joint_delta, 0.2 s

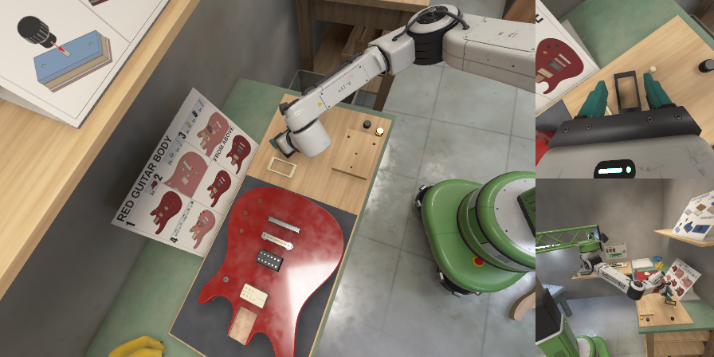R joints 69 70 -99 91 -152 78 88, 855 -285 925, 38 -54 -75, -82 -57 0, 64. Torso joints 527. Base. Camera 804 160 1678, 13 -37 -92, -98 8 -18

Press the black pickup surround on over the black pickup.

B500500500
